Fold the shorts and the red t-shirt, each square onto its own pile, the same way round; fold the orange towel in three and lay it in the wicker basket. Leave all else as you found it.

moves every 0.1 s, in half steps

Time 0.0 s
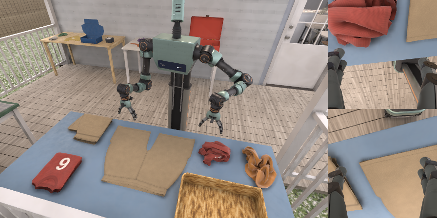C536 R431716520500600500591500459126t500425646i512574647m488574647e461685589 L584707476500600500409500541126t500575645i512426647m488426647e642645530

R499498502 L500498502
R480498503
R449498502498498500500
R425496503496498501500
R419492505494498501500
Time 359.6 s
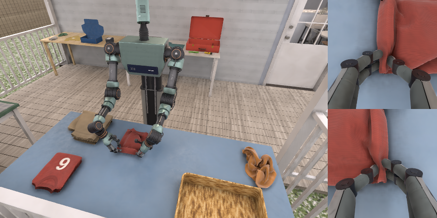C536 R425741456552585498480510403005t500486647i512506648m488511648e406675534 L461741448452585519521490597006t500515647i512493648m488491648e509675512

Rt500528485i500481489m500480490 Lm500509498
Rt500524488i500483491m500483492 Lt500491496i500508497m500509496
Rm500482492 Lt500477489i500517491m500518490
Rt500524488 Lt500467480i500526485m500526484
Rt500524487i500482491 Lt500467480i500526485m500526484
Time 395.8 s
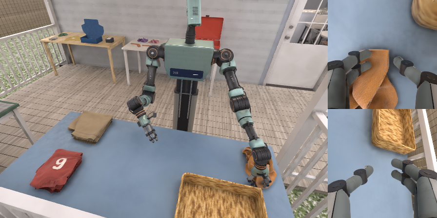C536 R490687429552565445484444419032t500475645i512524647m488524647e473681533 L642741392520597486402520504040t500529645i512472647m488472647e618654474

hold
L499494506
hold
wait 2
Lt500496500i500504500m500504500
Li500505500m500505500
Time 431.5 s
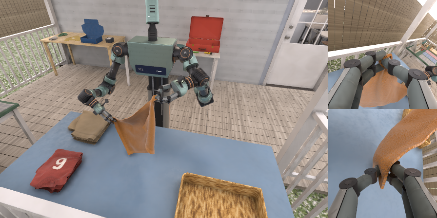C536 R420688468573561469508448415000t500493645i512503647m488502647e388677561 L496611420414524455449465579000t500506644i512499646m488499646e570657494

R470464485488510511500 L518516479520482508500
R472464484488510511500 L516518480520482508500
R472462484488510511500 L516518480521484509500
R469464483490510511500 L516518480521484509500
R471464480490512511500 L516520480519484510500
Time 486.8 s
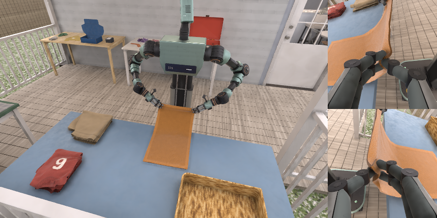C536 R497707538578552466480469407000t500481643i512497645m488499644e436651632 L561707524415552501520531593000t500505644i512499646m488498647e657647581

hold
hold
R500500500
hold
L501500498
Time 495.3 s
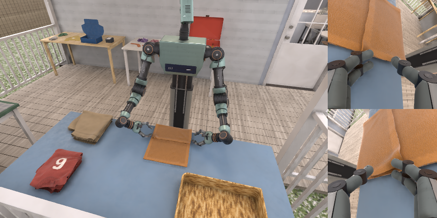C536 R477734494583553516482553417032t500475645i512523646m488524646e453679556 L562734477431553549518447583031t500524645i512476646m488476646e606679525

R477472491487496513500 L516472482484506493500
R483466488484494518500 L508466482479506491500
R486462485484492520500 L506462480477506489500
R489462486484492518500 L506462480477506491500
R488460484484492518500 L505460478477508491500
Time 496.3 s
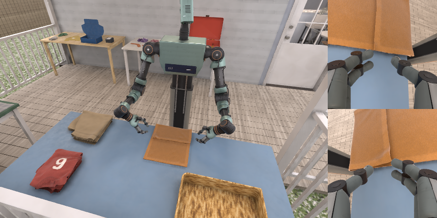C536 R471722488568573510480531407032t500475645i512523646m488524646e452679559 L565722469442573537520469593031t500524645i512476646m488476646e609679526

R501498498499500502500t500496500i500505500m500504500 L498496499498500499500t500505500i500496500m500496500
R501494479496498511500t500494500i500507500m500506500 L486494483492502492500t500507500i500494500m500493500
R504490458492496520500t500494500i500506500m500506500 L473490465486504485500m500494500
R506488445491496525500 L467488454483506481500
R506492445491496525500 L467492454481504480500
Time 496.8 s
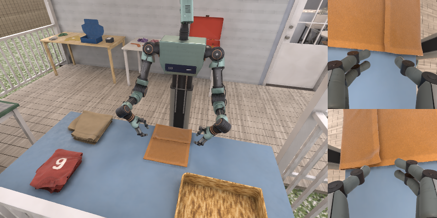C536 R471720479557582507478524405044t500469646i512530646m488530646e456679553 L559720461452582531520476595044t500531645i512471646m488470647e602678522

R506494449492496527500 L469494458481504480500
R507496451492494527500 L470494462481504480500
R507496453491496525500 L470496462481504480500
R507500453489496525500 L470500462481504482500
R507504453491496525500 L470504460481504482500
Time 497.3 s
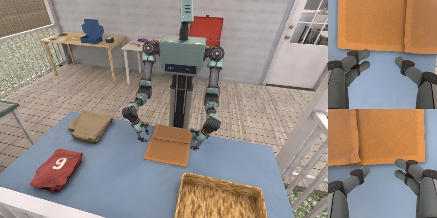C536 R472721467539592503478512403044t500469646i512530646m488530646e466676542 L552720451466592519520487597044t500531645i512470646m488470647e588676517

R507506453493496522500 L471508464486504483500
R508508455494496520500 L471508464486502485500
R506512457495498515500 L473510465489500488500
R506514457495498515500 L473514465489498488500
R508516457495498515500 L473516465491498488500
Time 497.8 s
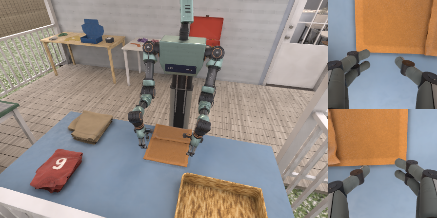C536 R474724453521598500480504402044t500469646i512530646m488530646e474671533 L545724440480598508520496598044t500531645i512470646m488470647e577672513

R509518459495498515500 L474518469491498488500
R509520459495500515500 L474522469489500488500
R509522461495500515500 L474524469489500488500
R508522465495498514500 L477522473491498488500
R506514480 L484514483494498493500
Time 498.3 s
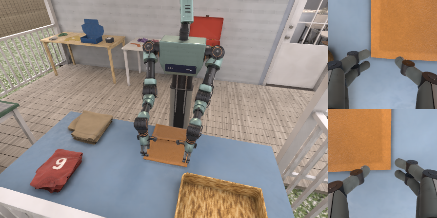C536 R476731442509600497481498402044t500469646i512530646m488530646e478664524 L538731431491600501519501598044t500531645i512470646m488470647e569665507

R501504496499500502500
L503498503498500500500
L503496503
hold
hold
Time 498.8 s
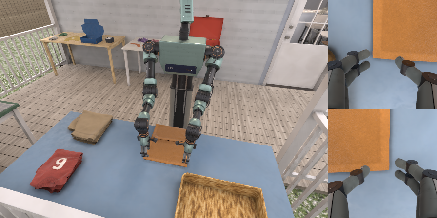C536 R476731442508600496481498402044t500469646i512530646m488530646e478663524 L538731431491600500519502598044t500531645i512470646m488470647e569665506

hold
L500498500
hold
hold
hold
R499516504 L500516502
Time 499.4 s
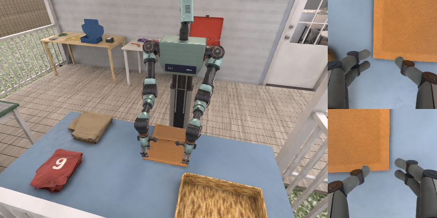C536 R476731442509600496481498402044t500469646i512530646m488530646e478663524 L538731430491600500519502598044t500531645i512470646m488470647e569664506

R497534505 L498534500
R495542505 L498542499
R493540506 L497538497
R495532505 L500532500
R499522504 L500522502
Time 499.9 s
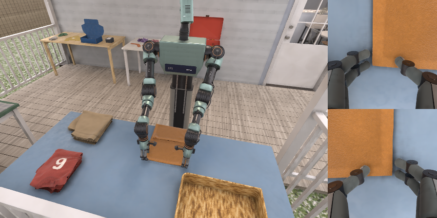C536 R474741443509600497481498402044t500469646i512530646m488530646e476662522 L538741429491600500519502598044t500531645i512470646m488470647e569661502

R500512502 L501514504
R501508504 L501508504
R501506504 L501506504
hold
hold
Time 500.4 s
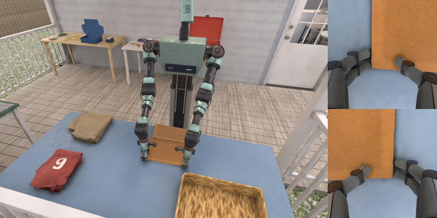C536 R475743443509600496481498402044t500469645i512530646m488530646e476661521 L538742429491600500519502598044t500531645i512470646m488470647e569659501

R501504504t500503500i500496500m500496500 L501504504t500497500i500504500m500504500
R501504506t500504500i500495500m500495500 L501504506t500496500m500505500
R502504508 L502504508i500504500
R502504508t500504500i500495500m500495500 L502504508t500496500i500504500m500505500
R502504508t500504500i500495500m500495500 L502504508t500496500i500504500m500505500
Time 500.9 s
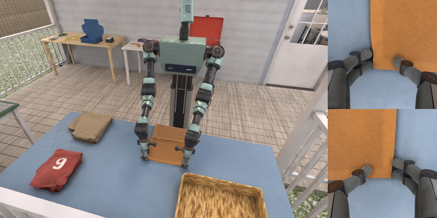C536 R475743444509600497481498402036t500472645i512525646m488525646e476662522 L538743430491600500519502598036t500528645i512475646m488475646e569661502

R502504508i500495500m500495500 L502504508i500504500m500505500
R502504508t500504501i500495500m500495500 L502504508t500497501i500504500m500505500
R502504508i500495500m500495500 L502504508t500497501i500504500m500505500
Rt500503501i500495500m500495500 L502504508t500497501i500504500m500505500
R502506508t500504500i500495500m500495500 L502506508t500496500i500504500m500505500
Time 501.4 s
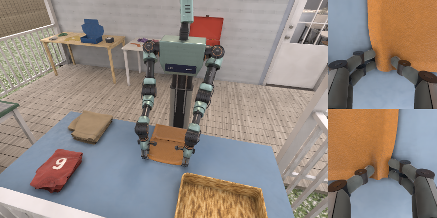C536 R475742445509600496481498402024t500477645i512518647m488518647e477663523 L538742432491600500519502598025t500523645i512480646m488482647e569662504

R502506508t500505500i500495500m500495500 L502506508t500496500i500504500m500505500
R502506508i500495500m500495500 L502506508t500496500i500504500m500505500
Rt500504500i500495500m500495500 Lt500496500i500504500m500505500
Rt500504500i500495500m500495500 Lt500496501i500504500m500505500
Ri500495500m500495500 Li500505500m500505500
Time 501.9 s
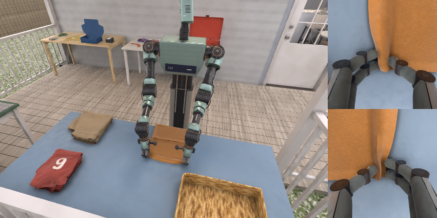C536 R475743446509600497481498402013t500482645i512511647m488512647e477664525 L538742433491600500519502598015t500519645i512485646m488489647e569663505

Rt500504501i500495500m500495500 Lt500502500i500505500m500505500
Rt500499501i500495500m500494500 L500506502t500502500i500505500m500506500
Ri500494499m500494499 Li500506500m500506500
Ri500494500m500493500 Li500506499m500507499
Ri500494500m500493500 Li500507499m500507499
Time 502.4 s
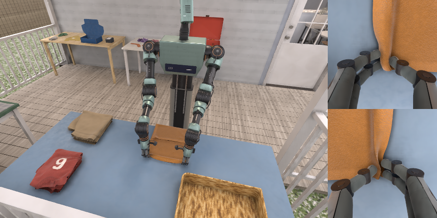C536 R475742446509600496481498402007t500482646i512505647m488507647e477664524 L538742432491600500519502598012t500521645i512490647m488494648e569664505

Ri500495500m500493499 Li500507499
Rt500515495i500490495m500489494
Rt500528487i500481489m500480488 Li500507499
Rt500536479i500475483m500474483 Li500508499
Ri500477485 Lt500487496i500512495m500513494
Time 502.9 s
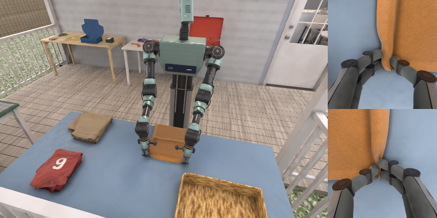C536 R475743446509600496481498402000t500485645i512500646m488501646e477665525 L538742432491600499519502598010t500522646i512493648m488496648e569664505

Rt500532481 Lt500474489i500521488m500522488
Lt500465481i500527482m500529482
Lt500469483
Li500523485
Li500523486
R499494506499502496500 L503494503501502504500
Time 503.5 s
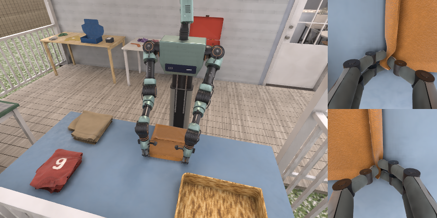C536 R475743446509600496481498402000t500486644i512500646m488501646e477665525 L538743433491600500519502598000t500516643i512499645m488500646e569664505

R498474511497504486500 L504472509503504514500
R498456517495504479500 L508454517503504522500
R502446524490500476500m500478486 L510446526502504526500i500522486
R503448532488498476500t500529482 L512450532500502527500
R504454536489498480500 L510454535498502525500
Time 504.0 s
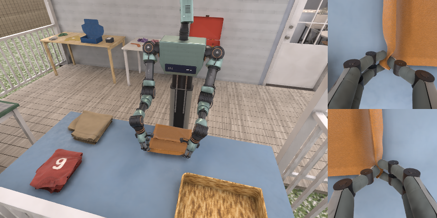C536 R476732451527596489479495402000t500488644i512500645m488500645e474672535 L540732438471596502521505598000t500516643i512499645m488500646e576672513

R505458538490500482500 L511458538497502521500
R506464542488498484500 L512462540496502519500
R506466544487498487500 L513464544494502518500
R507466546487498489500 L513466546492502516500
R507468548485498489500 L513470548492502516500
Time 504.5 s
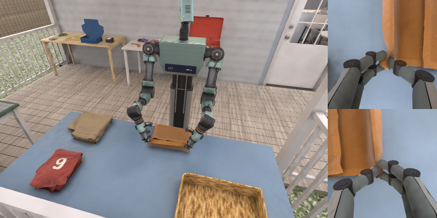C536 R478722461539590479479486403000t500488644i512500645m488500645e471680550 L542722449456590497521514597000t500516643i512499645m488500646e583680526

R508474552484498492500 L514474550489502515500
R510480553482498494500 L512480553487502513500
R510484553480498494500 L513486554484502512500
R509488557480498494500 L513488556484502512500
R509488557481498496500 L513486556484504512500
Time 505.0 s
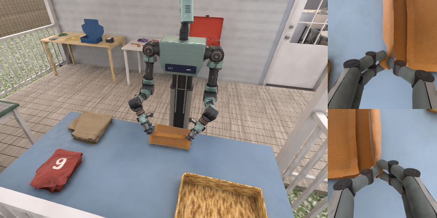C536 R480717475544583465479471407000t500488644i512500645m488500645e470685570 L545717462446583486520529594000t500515643i512499645m488500646e592685545

R511492555481498496500 L513492554484504510500
R510500553479498499500 L513500554482502510500
R511508555480498501500 L513508556482502510500
R511512555480498501500 L513512556481502508500
R511516555480498501500 L513516556481502507500
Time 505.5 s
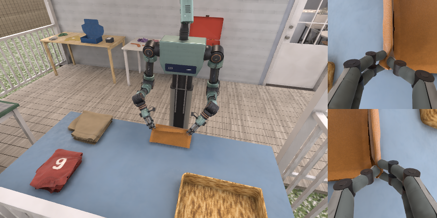C536 R483719489545575451481454413000t500488644i512500645m488500645e469684593 L548718476439575474519545587000t500515643i512499645m488500646e601685566

R511518555480498501500 L513516554481502507500m500525484
R509520553480498503500 L512520553481502508500
R510524551482498502500 L512524551483500506500
R509528547482498502500 L511530547482500504500
R509532545484500502500 L509532545482500504500
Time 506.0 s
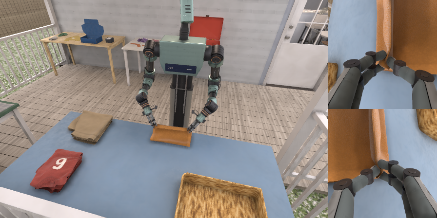C536 R486725502544566439483440422000t500488644i512500645m488500645e470678613 L551725489435567463517560578000t500515643i512499646m488500646e608679585

R509536545484500504500 L509534547484500504500
R508534543484500504500 L509534545486500503500
R508534543484500504500 L511536545486500503500
R510536541488500503500 L510536543486500503500
R508530533492500502500 L508530535490500502500
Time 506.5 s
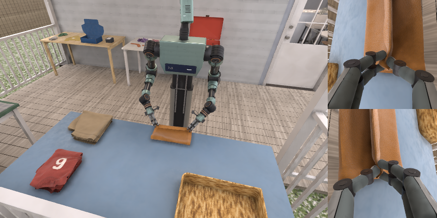C536 R488734512542559432485430430000t500488644i512500645m488499645e474672625 L553734501433560455515570570000t500515643i512499646m488500646e609672598

R502516518 L504516518
R499504506498500500500
hold
R500498498
hold
R500500498 L500498498498500500500
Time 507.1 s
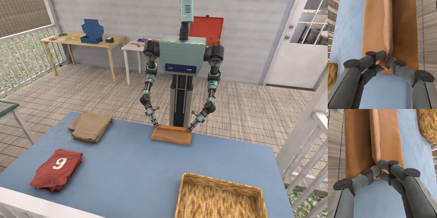C536 R488735514542558431485429431000t500488644i512500645m488499645e475671627 L553735502433559455515570569000t500515643i512499646m488500646e609671600

R498498492498500500500 L498498492496500501500
R497498488496500501500 L499498486496500501500
R497498486494500501500 L498498484496500501500
R497500488 L499498486496500501500
R499500494
